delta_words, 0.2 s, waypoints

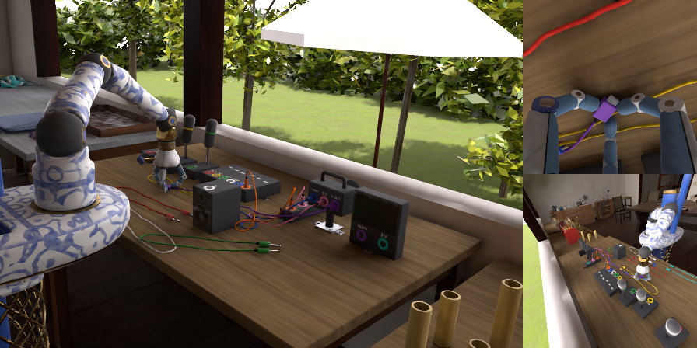R -302 619 1699, 1 100 0, 12 0 99, 25, tips 0 -24 130, 16 10 128, -15 10 128. Base. Camera 1376, 1 31 95, 100 -5 0

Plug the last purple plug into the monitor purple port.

R up 5 close 15t500504501i499499501m500499502 B500500500
